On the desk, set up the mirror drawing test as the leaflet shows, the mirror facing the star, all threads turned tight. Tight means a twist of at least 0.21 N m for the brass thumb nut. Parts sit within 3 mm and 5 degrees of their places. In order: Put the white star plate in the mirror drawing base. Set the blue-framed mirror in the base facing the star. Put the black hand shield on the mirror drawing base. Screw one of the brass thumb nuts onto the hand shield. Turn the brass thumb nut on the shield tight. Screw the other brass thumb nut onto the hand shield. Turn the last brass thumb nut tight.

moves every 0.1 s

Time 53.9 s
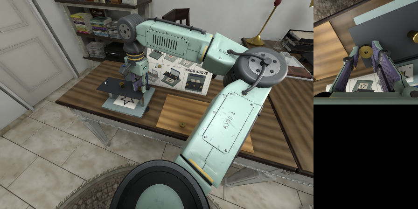C548 R478590361501600500427500568027e554541314

R499500500501556501500e500504502
R499500500501556500500
R499500501501557500500
R499499501501552501500e499497499
R499499501501535501500
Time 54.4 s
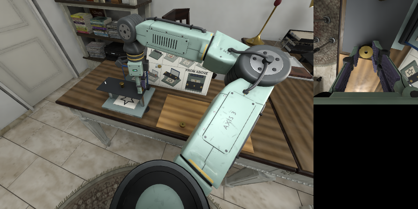C548 R478590360501600500512500599027e554539313

hold
hold
R499499501500500500500
hold
hold
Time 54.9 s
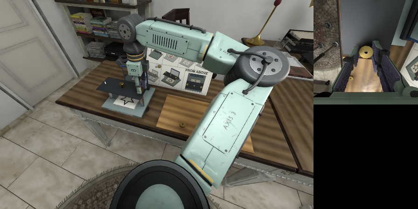C548 R478591360501600500518500598027e554540314

R499499501501501500512
R499499501500498500500
R499499501500478500500
R500500500500456500500
R500501500500445500500
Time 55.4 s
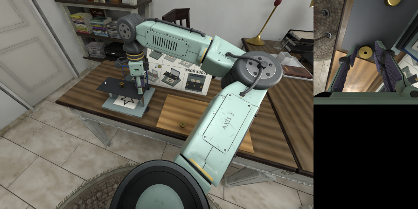C548 R477590361500600500480500598039e554543315

R500501500500442500500e501521509
R500500500500441500500
R500500500500443499500e500507503
R500500500499443499500e499500501
R500500500499443499500e499500501
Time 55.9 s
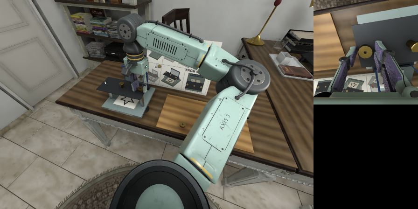C548 R477590361500600500406500534039e554550318

R500500500499442500500e500498499
R500500500500442500500e500503501
R500499500500442500500e501497498
R500500500500442500500e500500500
R501500500500441499500e500497499
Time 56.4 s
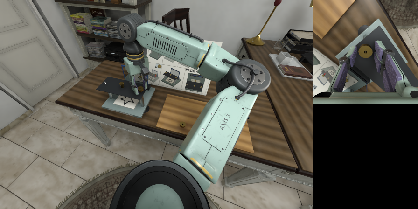C548 R477590361500600500422500437039e554550318

R500500500500441500500e500500500
R500500500500443500500e499501501
R500500500499444500500e500500500
R500500500500443499500e499503502
R500500500500443499500e500497499
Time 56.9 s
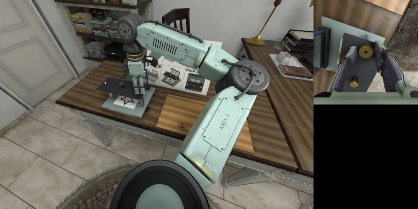C548 R477590361501600500512500401039e554550319

R500501500500442500500e500500500
R500500500499442500500e501497498
R500500500499443500500e500498499
R500500500500442500500e500501500
R500500500500443500500e501500499
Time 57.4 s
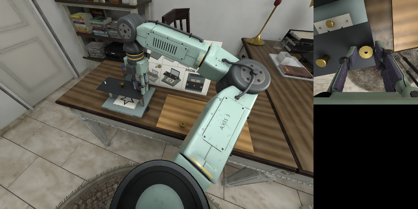C548 R477590361500600500591500458039e554549318

R500500500500441500500e500503501
R500500500500442500500e500497499
R500500500500443500500e500502501
R500500500500443500500e499508504
R500500500499446500461
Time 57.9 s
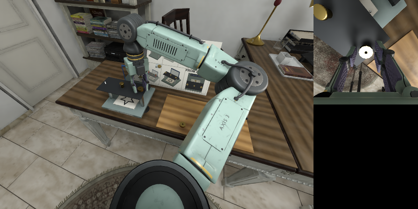C548 R477590361500600500584500555039e554551319

R500500500500464500500
R500500500500486500500
R500500500500518500500e500491497
R500500500500543500500
R500500500500555500500e500480492
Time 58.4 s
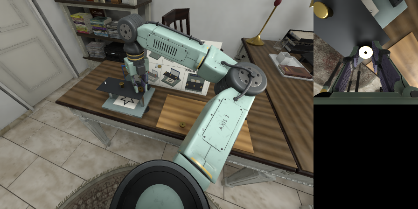C548 R478591361500600500591500542027e555552319

R500500500500558500500
R500500500500558500500e499478491
R500500500501558500500
R499500500501557500500
R499500500500559500500e499493497
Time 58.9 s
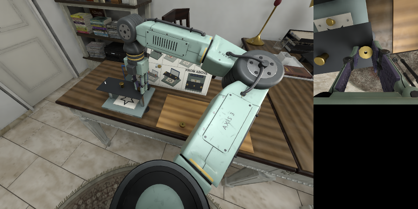C548 R478590361501600500583500444027e554542315

R499500500500559500500
R499500500500557500500e500502501
R499500500501557500500
R499500500501558500500e501502501
R499500500501558501500
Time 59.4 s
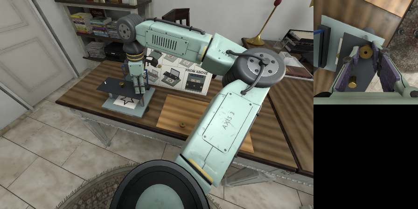C548 R478591361501600500495500400027e554541315

R499500500501557501500e501503501
R499500500501557500500
R499500500501558500500e501504501
R499500500501557500500
R499500501501558500500e501504501
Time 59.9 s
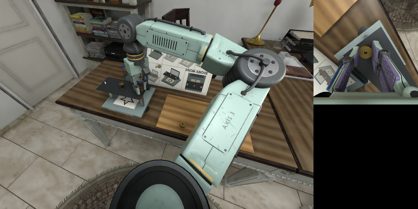C548 R477591360500600500413500451027e554541315

R499500501501558500500
R499500501501557500500e501503501
R499500501501558500500
R500500501501557500500e500500500
R500500501501558500500e500498499
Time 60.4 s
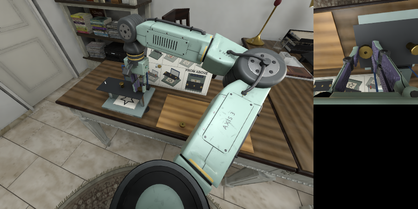C548 R477591361500600500408500539027e554541314

R500500501501557500500e500502501
R500500500501558500500e499499500
R500500500501557500500
R500500500501559500500e499497499
R500500500501554500500
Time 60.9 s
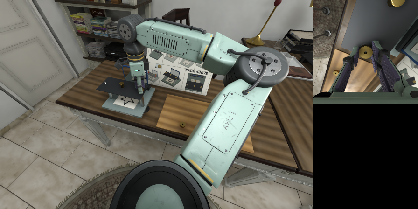C548 R477591361500600500494500600027e554540314

R500500500500535500500
R500500500500515500500
hold
hold
R500500500500501500512
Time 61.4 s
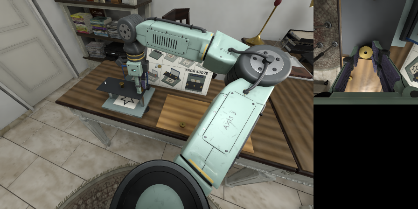C548 R477591361500600500516500599027e554539313

R500500500500498500500
R500500500500479500500
R500500500500458500500
R500500500500447499500e501519509
R500500500500445499500
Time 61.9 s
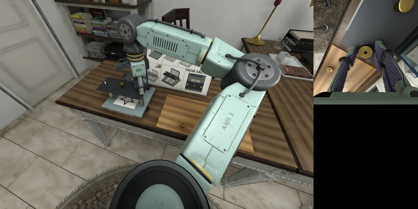C548 R477590360500600500461500592039e555544316

R499500500500443500500e500518508
R500500500499443500500
R500500500500444499500e499503502
R500500500500443499500e499500501
R500500500500445500500e500497499
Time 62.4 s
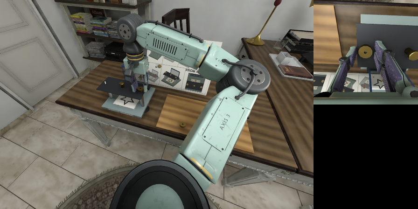C548 R477590361500600501402500517039e554550318

R500500500499445500500e500499500
R501500500499444500500e500500500
R500500500500444500500e500498499
R500500500500444500500e500503501
R500500500500444499500e499496499
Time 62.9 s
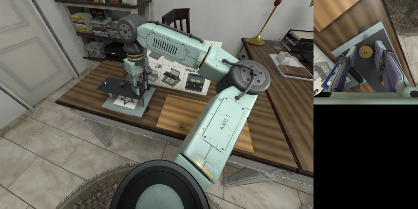C548 R477590361500600500431500427039e555550318

R500500500500445500500e499499500
R500500500500443500500e500502501
R500500500500444500500e500500500
R500500500500443499500e500502501
R500500500500444499500e500497499
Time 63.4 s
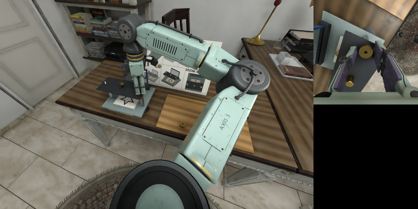C548 R477590361501600501524500403039e554550318

R500500500499443500500e500500500
R500500500499444500500e500497499
R500500500500443500500e501500499
R500500500500444500500e500505502
R500500500500445500500e500500500
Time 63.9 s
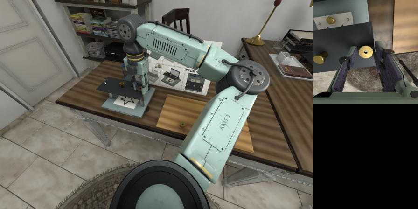C548 R477590361500600500594500466039e554550318

R500500500499444500500e500500500
R500500500500443500500e500497499
R500500500500443500500e500500500
R500500500500447500461e500503501
R500500500500465500500
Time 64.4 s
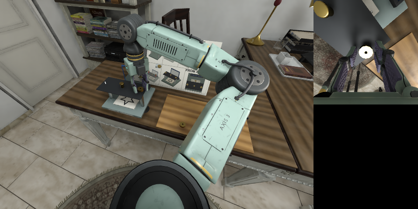C548 R477590361500600500582500557036e555550318

R500500500500488500500
R500500500500518500500
R500500500500542500500e500487495
R500500500500554500500e500480492
R500500500500557500500
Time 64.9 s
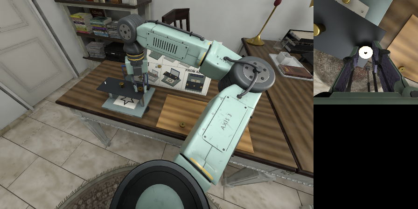C548 R478591361500600500600500509027e555547317

R500500500500556500500e498479491
R499500500500556500500
R499500500501557500500e499493497
R499500500501556500500
R499500500501557500500e500504502
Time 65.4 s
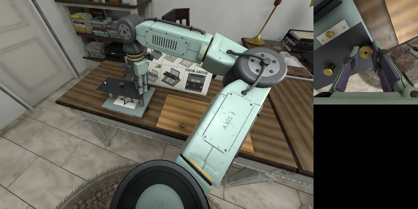C548 R478591361501600500562500421027e554541314

R499500500500557500500
R499500500500556501500e501505502
R499500500501556501500
R499500500501557501500e501503501
R499500500501557501500
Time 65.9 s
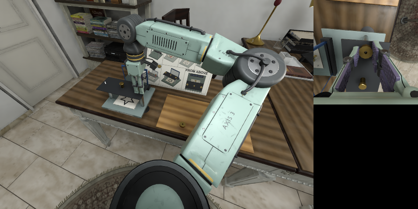C548 R478591361501600500478500403027e554541315

R499500500501557500500e500504502
R499500500501556500500
R499500501501555500500e501505502
R499500501501556501500
R499500501501556501500e501501500
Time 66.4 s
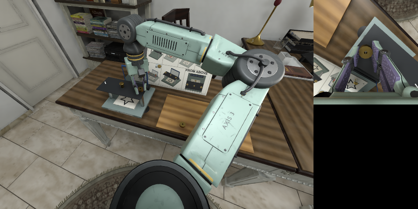C548 R477591360501600500403500475027e554542315

R499500501501557500500e500498499
R499500501501556500500e500502501
R500500501501556500500e500499499
R500500501501555500500e501502500
R500500501501556500500e501501500
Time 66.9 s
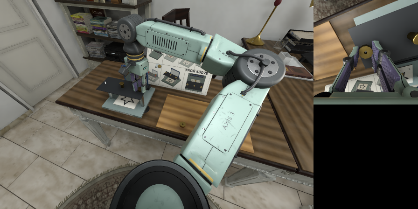C548 R478591360500600500426501568027e554541315

R500500501501557500500
R500500500501556500500e500499499
R500500500501557500500
R500500500501553500500
R500500500501535500500
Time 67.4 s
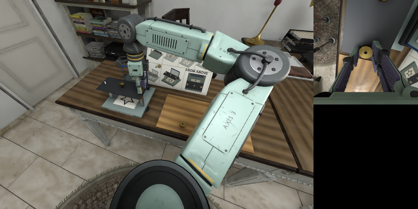C548 R477591361500600500512500599027e554539314

hold
hold
hold
R500500500501501500512
R500500500500499500500
R500500500500480500500
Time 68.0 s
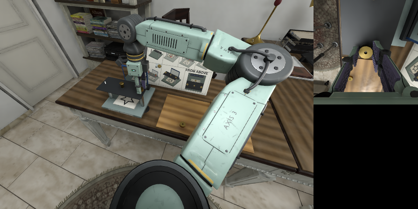C548 R477591361500600500517500599033e554538313

R500500500500458500500e502515507
R500500500500446500500
R500500500500445500500
R500500500500444500500e500519509
R500501500500445499500
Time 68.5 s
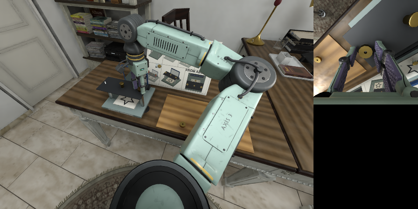C548 R477591361500600500436500577039e555548317

R500500500500444499500e499512506
R500500500500443499500e499502502
R500500500499443500500e499500501
R500500500499443500500e500495498
R500501500500445500500e500500500
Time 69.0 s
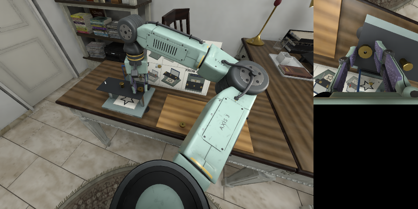C548 R477591361500600500401500488039e554550318

R500500500500445500500e500497499
R500500500500443500500e499499500
R500500500500444499500e499501501
R500500500500444500500e500498499
R500500500500445500500
